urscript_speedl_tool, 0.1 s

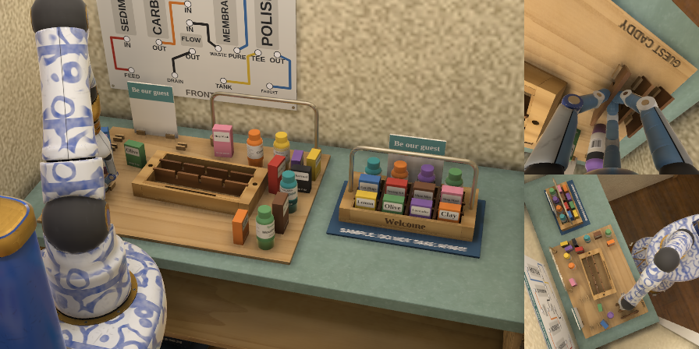R -407 1046 1424, -1 100 0, -96 -1 27, 1, tips 0 -11 146, 5 5 145, -6 5 144. Base. Camera 1091, -2 58 81, 100 3 0

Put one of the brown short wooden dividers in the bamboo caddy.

speedl(in_tool([-0.007, -0.015, -0.100, 0.01, 0.00, 0.26]), a=5)
rq_move(219)
set_thumb([0.000, 0.000, 0.000])
set_index([0.000, 0.000, 0.000])
set_middle([0.000, 0.000, 0.000])
set_base([0.000, 0.000, 0.00])
